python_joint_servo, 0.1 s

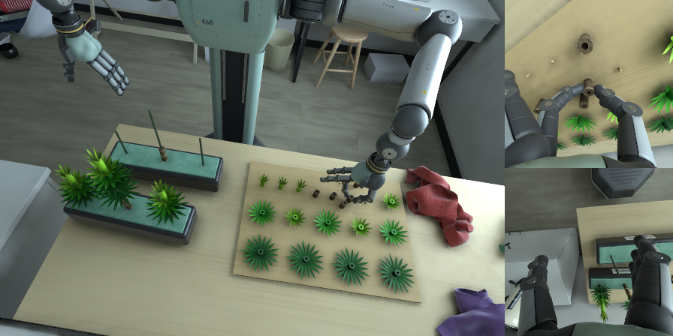R joints 154 62 -133 135 -83 30 64, 371 -318 252, 0 0 -100, 0 100 0, 126, tips 0 -75 145, 23 74 147, 0 74 147, -23 74 147. L joints 110 77 -126 101 -65 2 -9, 477 475 38, 12 -7 -99, 53 85 0, 13, tips 0 16 145, 23 -103 129, 0 -15 147, -23 -102 129. Torso joints 695. Base. Camera 936 159 805, -55 -1 -84, -14 99 8
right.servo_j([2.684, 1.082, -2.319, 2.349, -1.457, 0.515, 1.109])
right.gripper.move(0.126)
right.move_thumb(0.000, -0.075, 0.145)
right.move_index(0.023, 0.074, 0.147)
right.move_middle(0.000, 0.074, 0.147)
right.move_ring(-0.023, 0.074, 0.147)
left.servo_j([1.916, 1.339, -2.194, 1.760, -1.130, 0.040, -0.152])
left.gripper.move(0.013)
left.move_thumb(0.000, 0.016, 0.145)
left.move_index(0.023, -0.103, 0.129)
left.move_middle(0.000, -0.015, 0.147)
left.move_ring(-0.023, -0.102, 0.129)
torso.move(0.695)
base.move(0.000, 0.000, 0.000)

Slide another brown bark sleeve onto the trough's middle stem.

left.servo_j([1.916, 1.338, -2.194, 1.760, -1.129, 0.040, -0.152])
left.gripper.move(0.000)
left.move_thumb(0.000, 0.008, 0.141)
left.move_index(0.023, -0.097, 0.134)
left.move_middle(0.000, -0.001, 0.141)
left.move_ring(-0.023, -0.096, 0.134)
